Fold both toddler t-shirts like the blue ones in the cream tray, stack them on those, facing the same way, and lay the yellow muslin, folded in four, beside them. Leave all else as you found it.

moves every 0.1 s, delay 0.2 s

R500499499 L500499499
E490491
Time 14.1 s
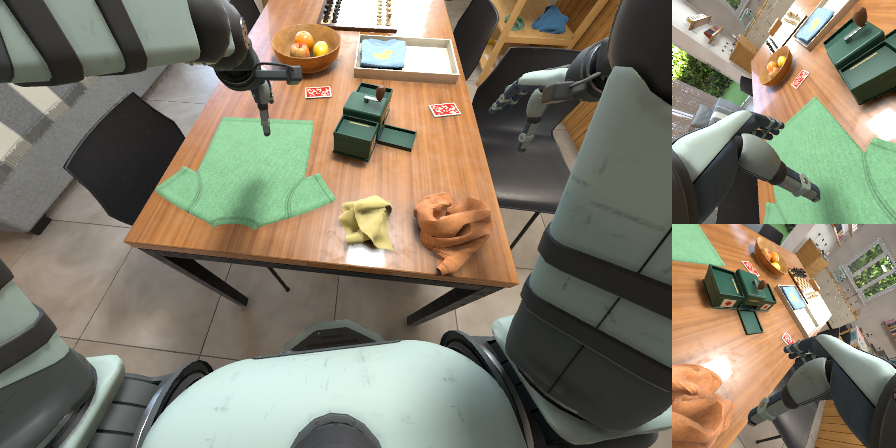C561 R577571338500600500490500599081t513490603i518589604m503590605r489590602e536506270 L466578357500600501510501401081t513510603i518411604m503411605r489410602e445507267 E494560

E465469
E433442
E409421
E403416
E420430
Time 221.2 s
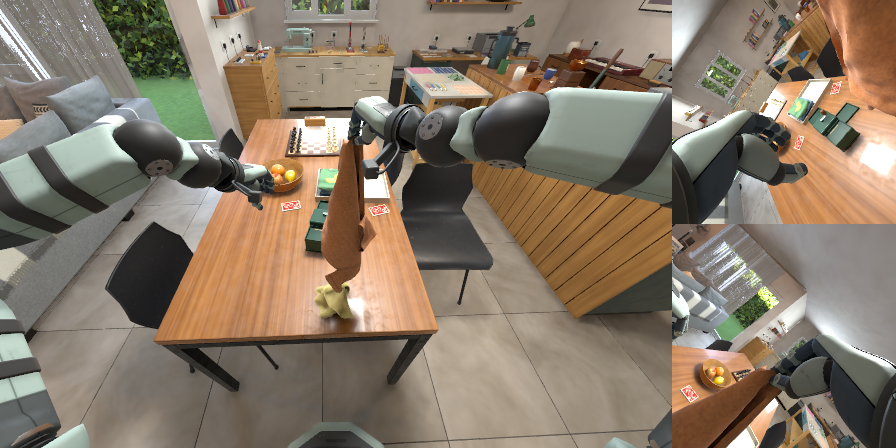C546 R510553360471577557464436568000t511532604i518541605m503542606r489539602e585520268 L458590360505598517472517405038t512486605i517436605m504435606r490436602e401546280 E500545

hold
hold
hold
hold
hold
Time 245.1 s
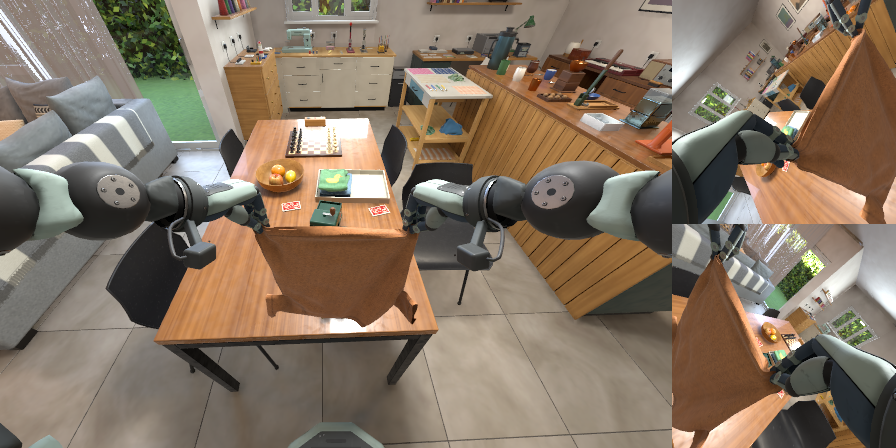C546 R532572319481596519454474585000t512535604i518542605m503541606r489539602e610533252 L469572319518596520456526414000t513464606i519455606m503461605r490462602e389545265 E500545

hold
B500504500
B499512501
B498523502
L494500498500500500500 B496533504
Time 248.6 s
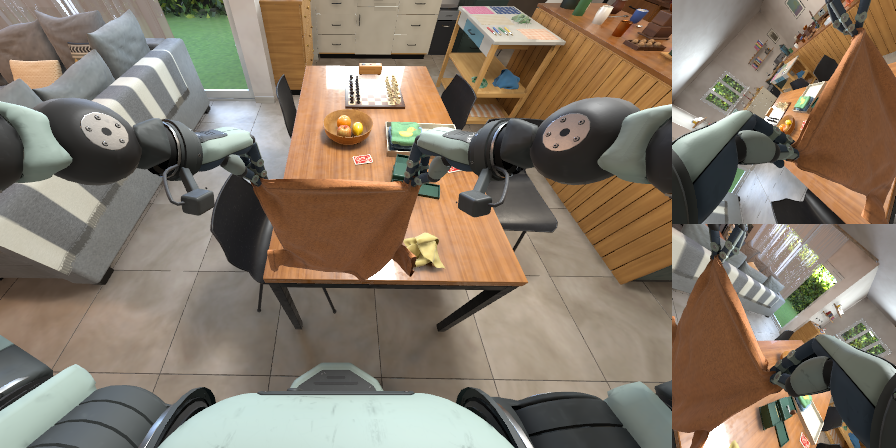C556 R532568321481596519454474585000t512535604i518542605m503541606r489539602e610530254 L469568321518596520455526414000t513464605i519455606m503461605r490462602e389542267 E500555

hold
hold
hold
hold
hold
hold
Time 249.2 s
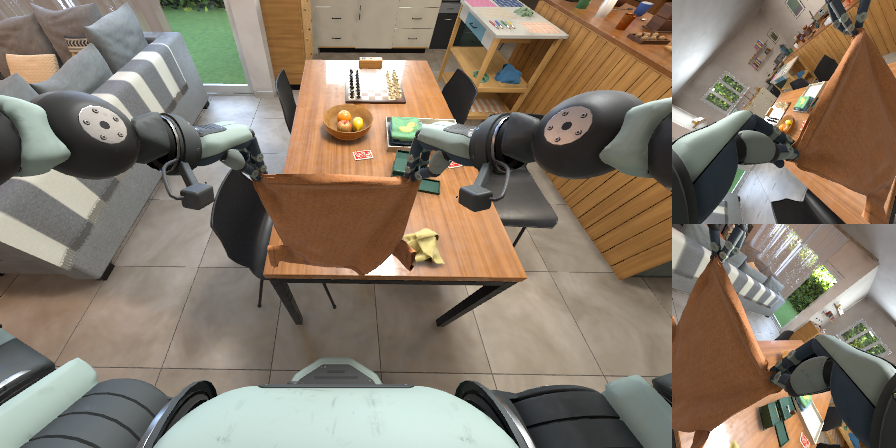C556 R532568321481596519454474585000t512535604i518542605m503541606r489539602e610530254 L469568321518596520455526414000t513464605i519455606m503461605r490462602e389542267 E500555

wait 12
R500501499 L500501499
R500504499e500505501 L500504499e500505501
R500510498e500511500 L500510499e500511500
R500515498e500517500 L500515498e500517500
R500520499e500520501 L500520498e500521501
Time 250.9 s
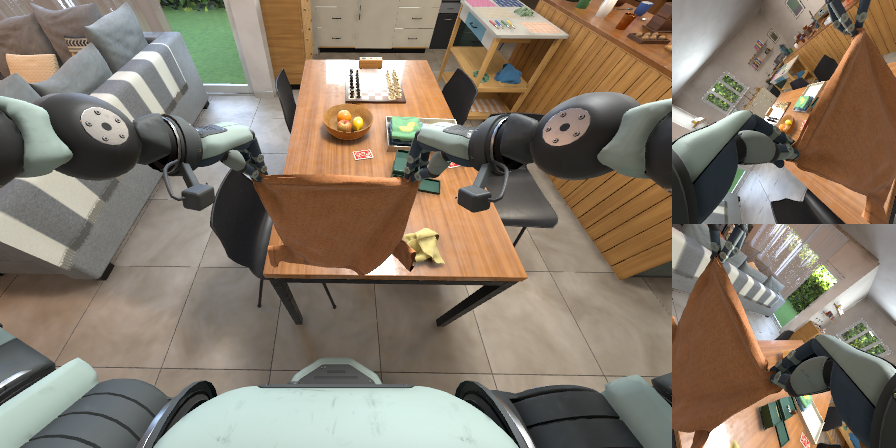C556 R532569321481596519454474585000t512535604i518542605m503541606r489539602e610530254 L469569321518596520455526414000t513464605i519455606m503461605r490462602e389542267 E500555

R500524499e500522502 L500525499e499523501
R500525499e501522501 L500525499e499523501
R500523499e500522501 L500522499e500522500
R500521499e500522501 L500521498e500522500
R500521498e500522501 L500521498e500522500
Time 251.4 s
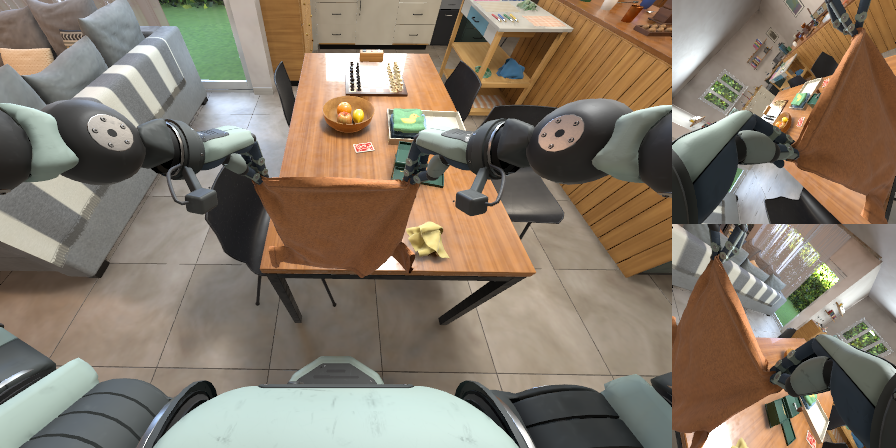C556 R532570321481596519454474585000t512535604i518542605m503541606r489539602e611529254 L469570321518596520456526414000t513464605i519455606m503461605r490462602e388541267 E500555

R501521498e500522500 L500521499e500522501
R501519499e500521500 L500519499e500521501
R500520499e499520501 L500520499e500521501
R500519499e499519501 L500519499e500520500
R500519499e499520501 L500520498e500520500
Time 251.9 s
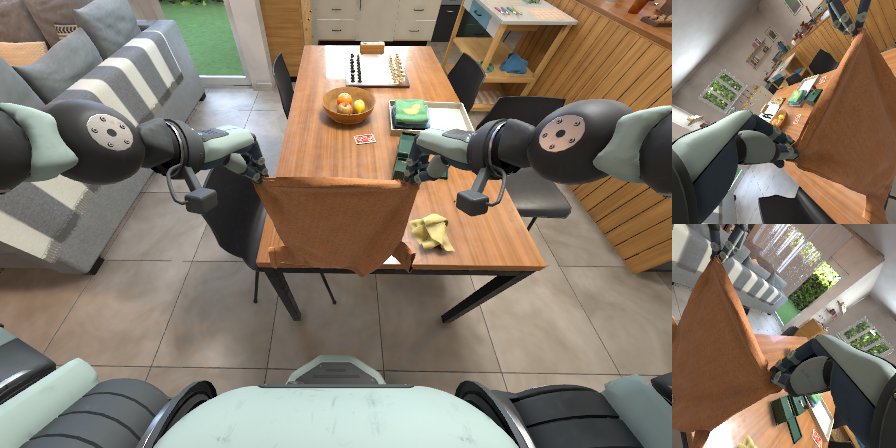C556 R532570321482596519454474585000t512535604i518542605m503541606r489539602e611529254 L469570321518596520455526414000t513464605i519455606m503461605r490462602e388541267 E500555

R500519499e500521501 L500520498e500521500
R500520498e500521500 L500520499e500521501
R500520499e500521500 L500519499e500521501
R500519499e499520500 L500519499e500521501
R500520499e500521501 L500520499e500521500
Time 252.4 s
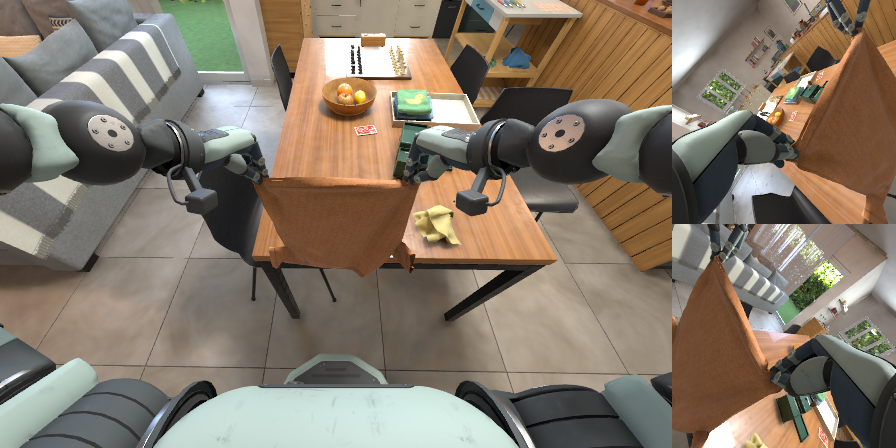C556 R532570321481596519454474585000t512535604i518542605m503541606r489539602e611529254 L469570321518596520455526414000t513464605i519455606m503461605r490462602e388541267 E500555

R500521499e500521501 L500521499e500522500
R500521499e500521500 L500520499e500522500
R500517498e499520499 L500517499e501521500
R500512498e499517499 L500512498e501517500
R500505499e499509500 L500506498
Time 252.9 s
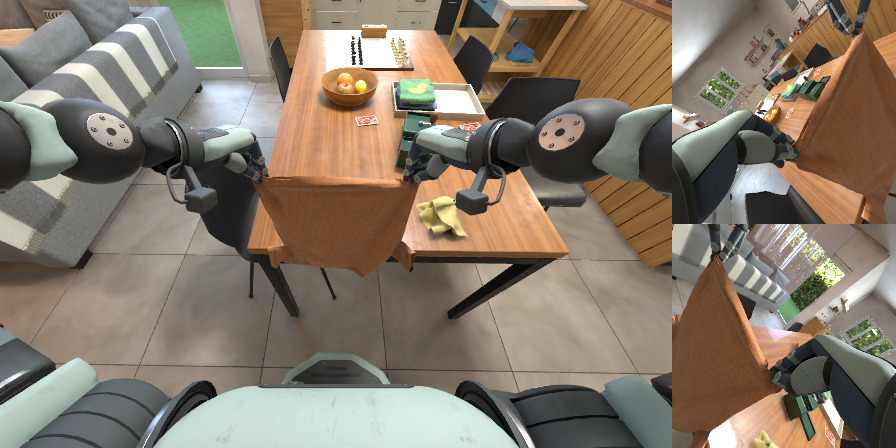C556 R532569321482596519454474585000t512535604i518542605m503541606r489539602e610530254 L469569321518596520455526414000t513464605i519455606m503461605r490462602e389542267 E500555

hold
hold
hold
R501501499
hold
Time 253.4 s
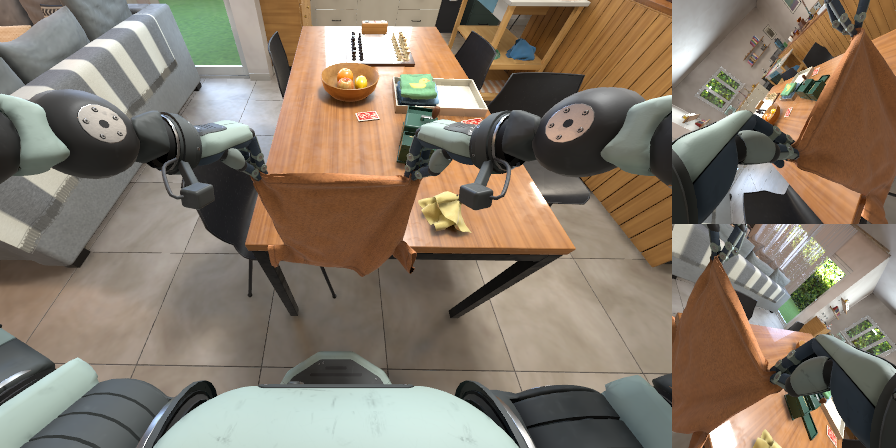C556 R532568321482596519454474585000t512535604i518542605m503541606r489539602e610529254 L469568321518596520455526414000t513464605i519455606m503461605r490462602e389541267 E500555

hold
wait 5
R500505502e502505507 L500505503
R501512507501500501500e504511512 L500511508501501499500
R502519512502501501500e505513513 L501518513502501499500
R502522515503501501500 L502522516503501499500
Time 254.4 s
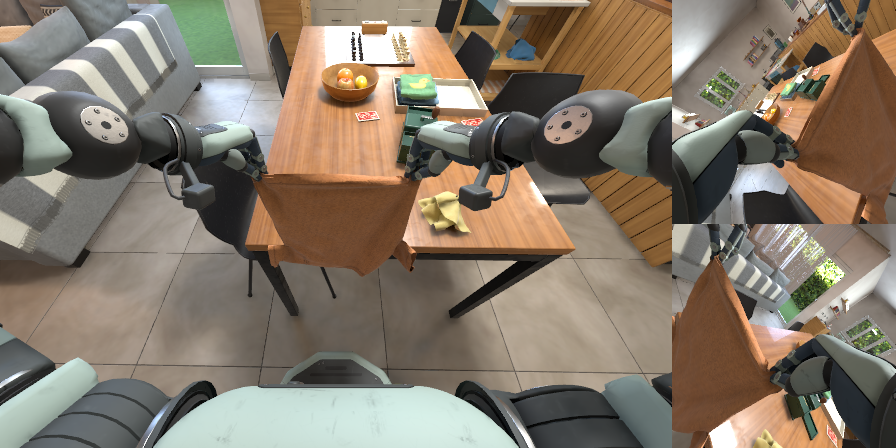C556 R532570322481596519454474585000t512535604i518542605m503541606r489539602e611532257 L469570322518596520455526414000t513464605i519455606m503461605r490462602e388543268 E500555

R502522517503501501500 L502522518502501499500
R502521518502500501500 L501521519502501499500
R502521519501500501500 L501521520
R501519520501500501500 L501519521501500499500
R501518521 L501518522
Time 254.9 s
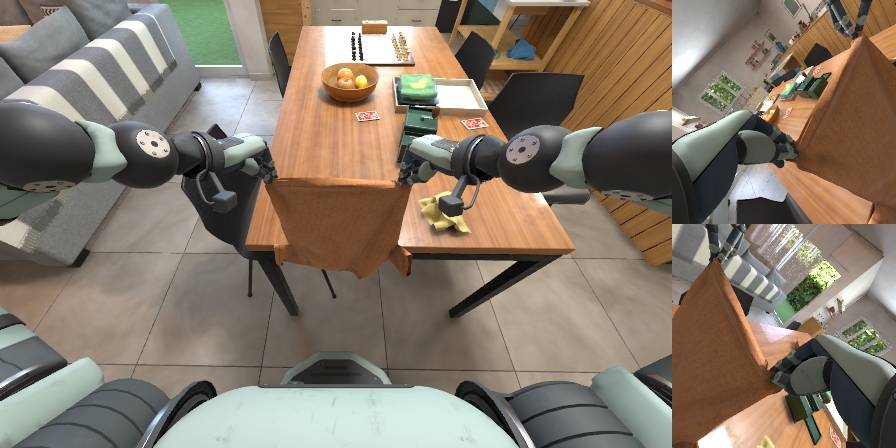C556 R533581332480595523456470584000t512535604i518542605m503541606r489539602e612537263 L469581332520595523454530416000t513464605i519455606m503461605r490462602e388550272 E500555

R501517522 L500517522
R500516523 L500516523
R500515524 L501516524
R500515526 L500515525
R500514526 L500515526
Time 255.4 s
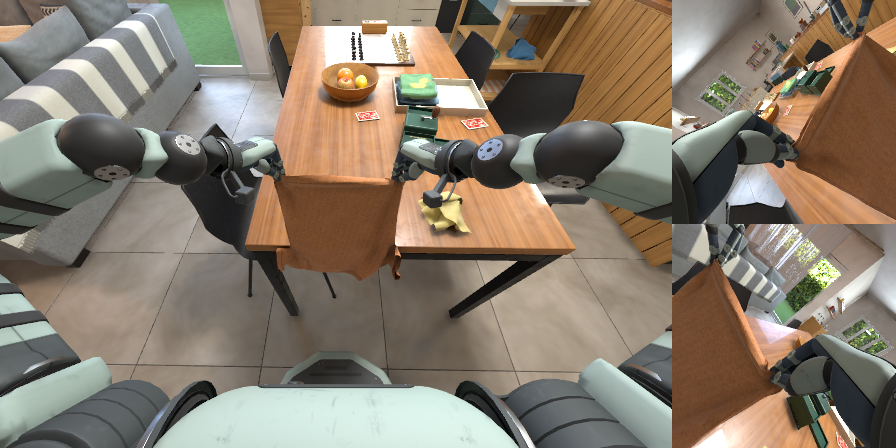C556 R534592345480595524456470584000t512535604i518542605m503541606r489539602e609541271 L470592346521595523455530416000t513464605i519455606m503461605r490462602e390554278 E500555

R499513526 L500513526e508511514
R499513526 L500513525
R500512526 L500512525
R500511525 L501511526
R500510526500500500500 L501511526500500500500
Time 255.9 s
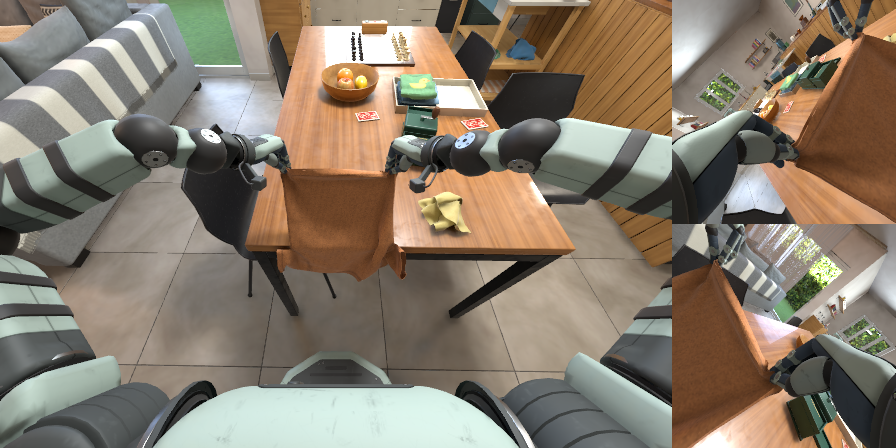C556 R534599358480595524456470584000t512535604i518542605m503541606r489539602e604544280 L470599359521595523455530416000t513464605i519455606m503461605r490462602e395559285 E500555

R500510527499500500500 L500511527499500501500
R500510527498500499500 L500510527
R500510527 L501509527499500501500
R500508525499500499500 L501508525499500501500
R500507522499500499500 L501506522499500501500
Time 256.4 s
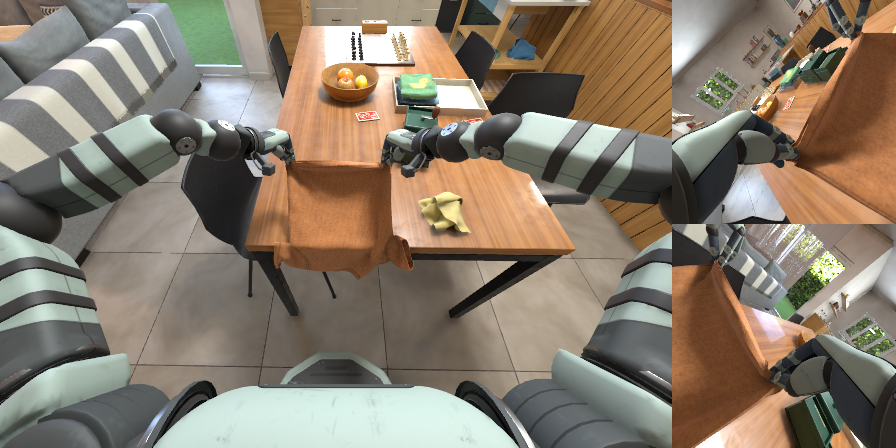C556 R534605373481596521455472585000t512535604i518542605m503541606r489539602e595546289 L470605374520596522454528416000t513464605i519455606m503461605r490462602e403561292 E500555

R500504517 L500504517499500500500
R499503512499501500500 L500502512499500500500
R500500506 L500501505
R500499501500500500500
hold
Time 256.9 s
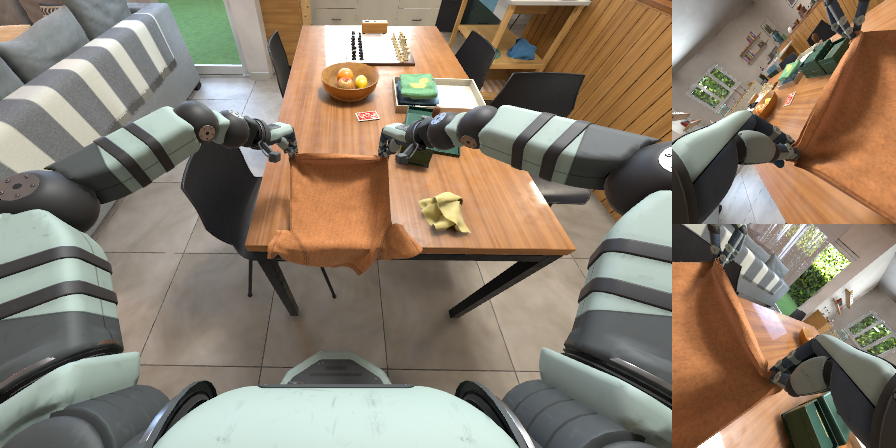C556 R534609383482596519456474586000t512535604i518542605m503541606r489539602e589548294 L470608383519596519454526415000t513464605i519455606m503461605r490462602e409561296 E500555

hold
hold
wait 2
R500499500
hold
hold
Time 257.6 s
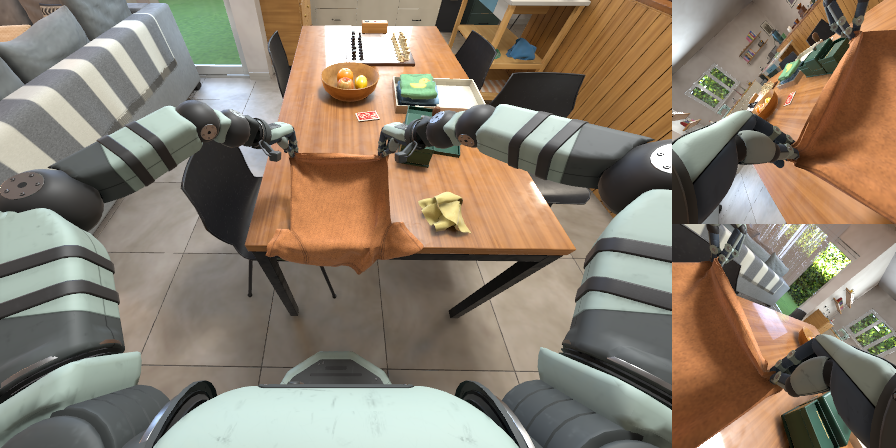C556 R534609383482596520455474586000t512535604i518542605m503541606r489539602e589548294 L470608384519596519454526415000t513464605i519455606m503461605r490462602e409561297 E500555

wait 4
B502500500
B509500500
B519500500
B530500500
B538500500
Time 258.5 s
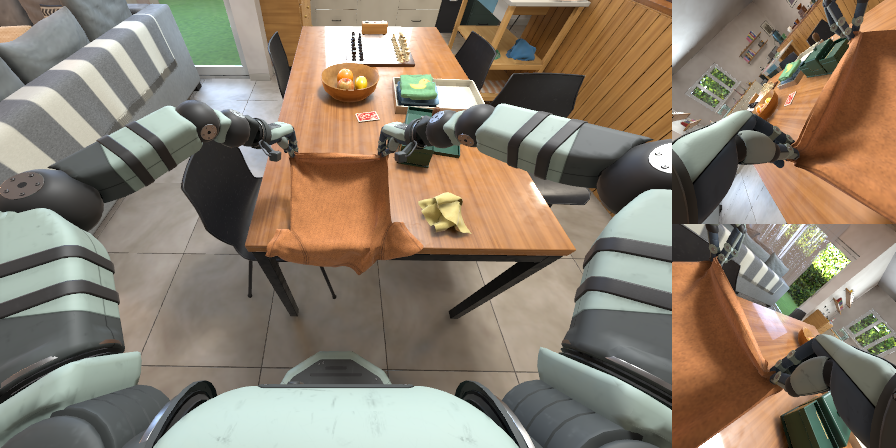C556 R534608384482596520455474586000t512535604i518542605m503541606r489539602e589549297 L470608384519596520454526415000t513464605i519455606m503461605r490462602e409561299 E500555

B544500500
B548500500
B548500500
B547500500
B545500500
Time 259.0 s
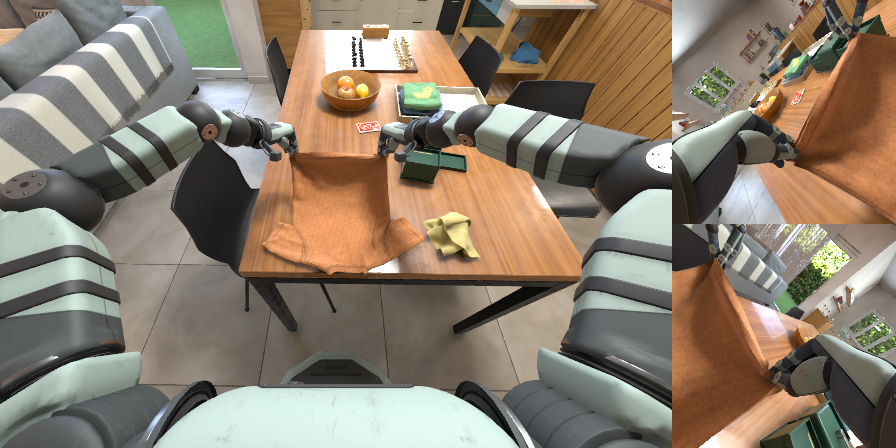C556 R534609384482596520455474586000t512535604i518542605m503541606r489539602e589549297 L470609384519596519454526415000t513464605i519455606m503461605r490462602e409561299 E500555

B540500500
B532499500
B523499500
B513500500
hold
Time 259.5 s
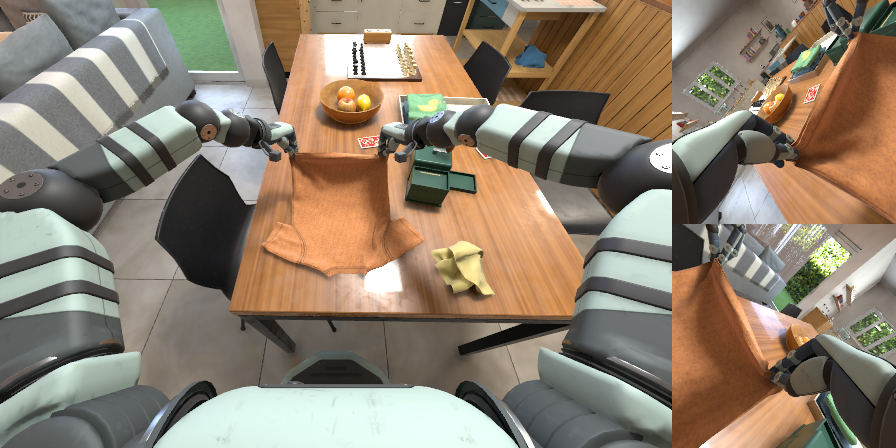C556 R534609383482596519455474586000t512535604i518542605m503541606r489539602e589548294 L470609383519596519454526415000t513464605i519455606m503461605r490462602e409561296 E500555

hold
R500499498
hold
hold
hold
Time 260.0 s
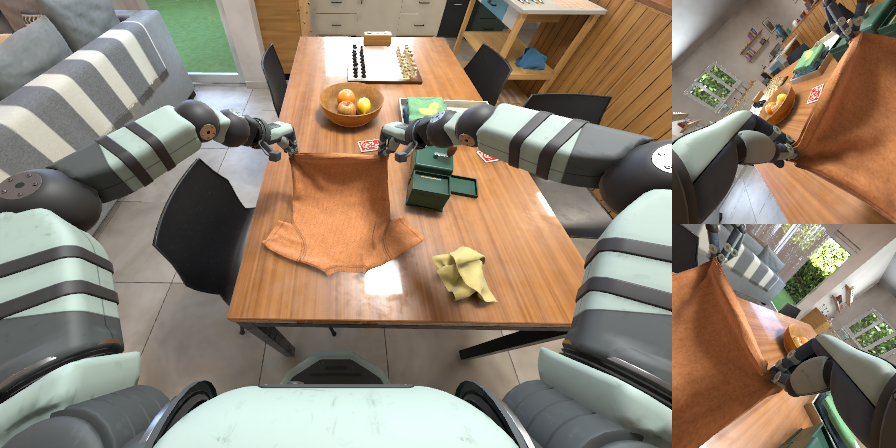C556 R534608383482596520455474586000t512535604i518542605m503541606r489539602e589549295 L470608384519596520454526415000t513464605i519455606m503461605r490462602e409561297 E500555

hold
hold
hold
hold
hold
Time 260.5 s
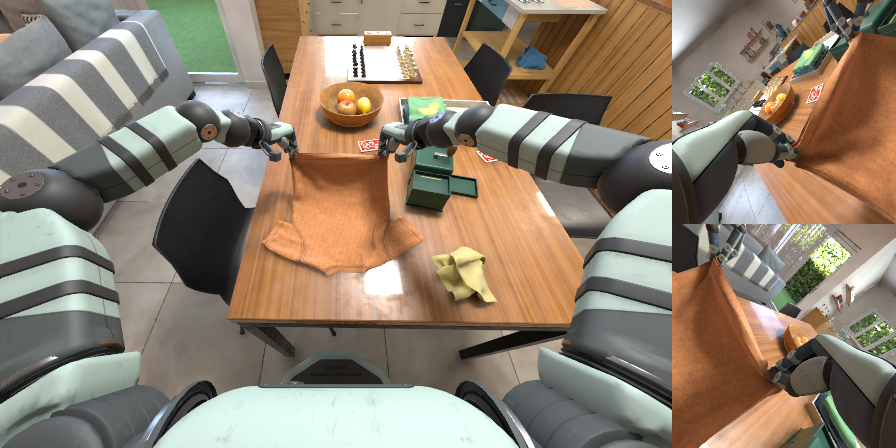C556 R534609383482596520455474586000t512535604i518542605m503541606r489539602e589549294 L470608384519596519454526415000t513464605i519455606m503461605r490462602e409561297 E500555

hold
R500504500499500499500 L500504501499500501500
R500508502498500499500 L501509503498500501500
R500513505497500498500 L502514505497500502500
R500517506496500498500 L501517506496500502500
R500519506496500498500 L501518506496500502500
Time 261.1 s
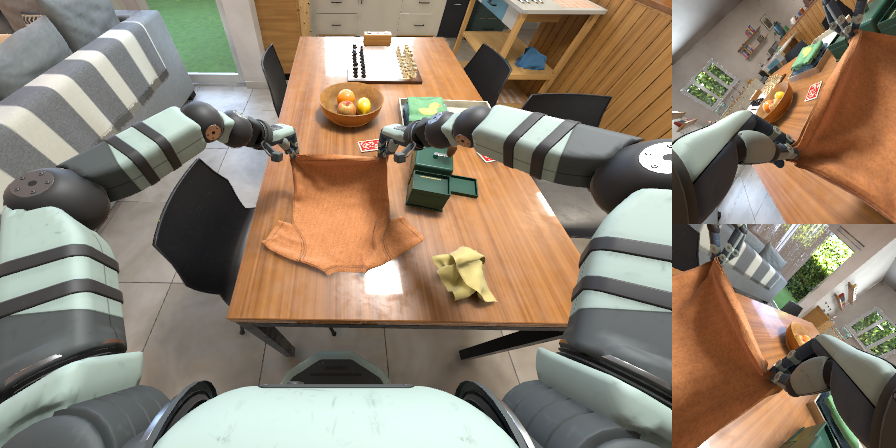C556 R534613385484597516455478586000t512535604i518542605m503541606r489539602e587550296 L471613386517597516453522414000t513464605i519455606m503461605r490462602e412562298 E500555

R500518505496500498500 L501518505496500503500
R500518505496500497500 L501518505496500503500
R500518505495500497500 L501518505496500503500
R500519505495500497500 L500519505495500503500
R500519505496500498500 L500519505495500502500
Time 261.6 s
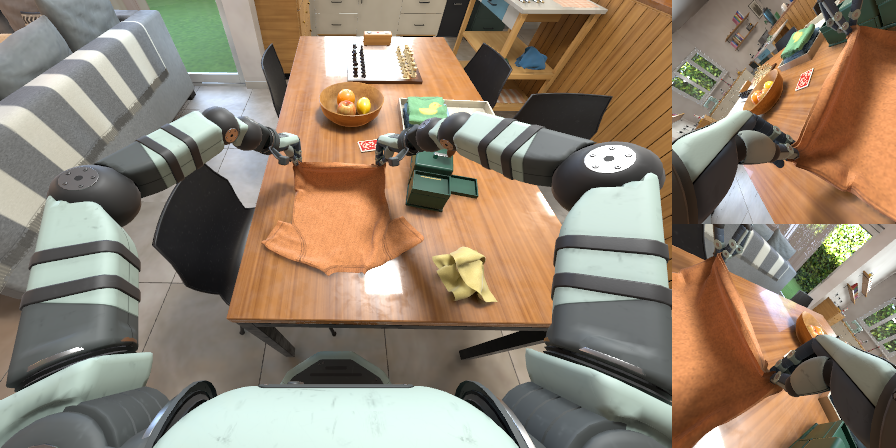C556 R534622388488599509454486588000t512535603i518542605m503541606r489539602e580555301 L471622389512599509453514413000t513464605i519455606m503461605r490462602e420565303 E500555

R500519504496500498500 L501519505496500502500
R500518504495500497500 L501518504496500502500
R499517504496500497500 L500517503496500503500
R499515503497501498500 L500516503496500503500
R500512502497501498500 L500512502497500502500
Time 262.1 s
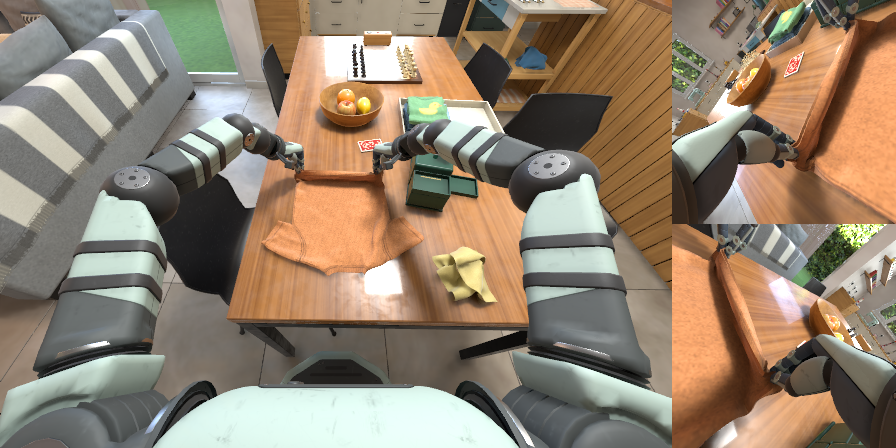C556 R534633391492600500453496588000t512536603i518542606m503541606r489539602e571561305 L471633391508600500452504412000t513464605i519455606m503461605r490462602e431569306 E500555

R501509501 L500507500
L500504499
L500501498500500500500
R500499498500500500500
hold
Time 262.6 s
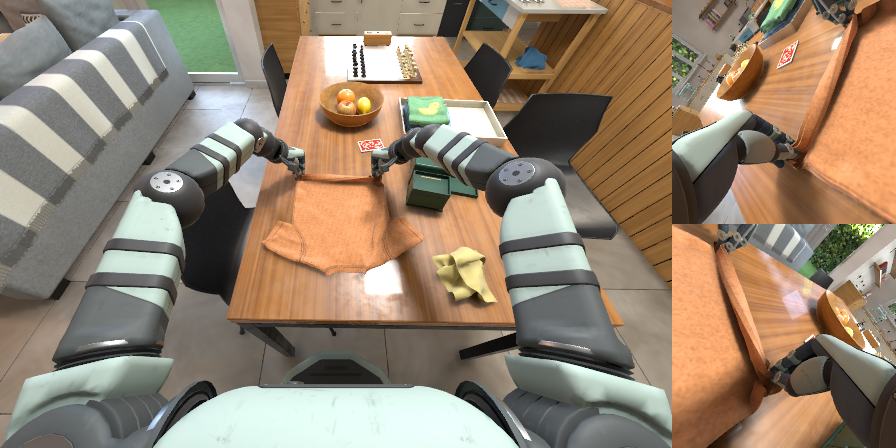C556 R534637392494600498454499589000t512536603i518542605m503540606r489539602e567565306 L471637392506600497452500412000t513464605i519455606m503461605r490462602e437572307 E500555

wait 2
R499499498 L499499497
R499499497
hold
L500499497
hold
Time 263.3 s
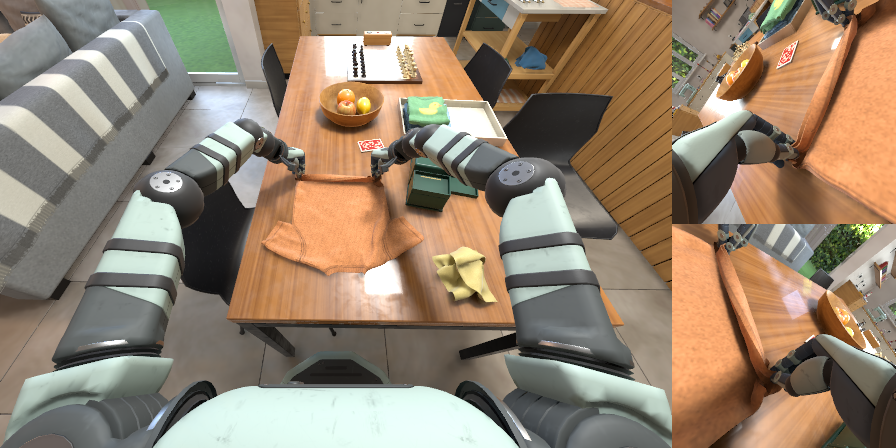C556 R534637391494600497454499589000t512536603i518543606m503540606r489539602e567564306 L471637392506600497452501412000t513464605i519455606m503461605r490462602e437572307 E500555

hold
hold
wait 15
R500499499499500500500t505530481 L500499498499500501500t505460476
R500500500498499499500t504521488i498485492m501495495r500505501 L500499499498500501500t503471485i497519491m501504497r499494501
R500500500498499499500t501499498i499504499m500511500r499516501 L500499499498500501500t500496497i499500498m500489501r499482502
